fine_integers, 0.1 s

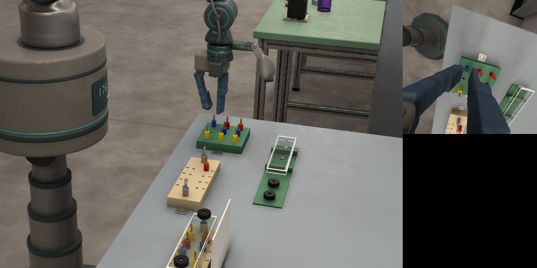R 479 -41 76, 0 0 -100, 99 -15 0, 16. Camera 601 -1638 752, -9 90 -43, 99 11 3
47932,-4095,7630,23745,20491,16,1555

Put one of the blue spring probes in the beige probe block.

47907,-4131,7639,23754,20508,51,1554
